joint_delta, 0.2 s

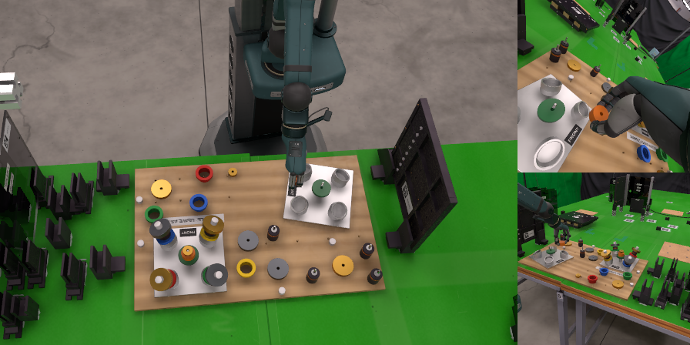R joints 12 -2 126 19 6, 510 -80 140, 3 6 -100, 95 -30 1, 28, tips 15 24 124, 22 67 126, 4 66 125. Torso joints 486. Base. Camera 1157 -405 1448, -46 15 -88, 22 97 6

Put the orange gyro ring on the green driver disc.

R435491495512505485t501512497i499491498m500497499
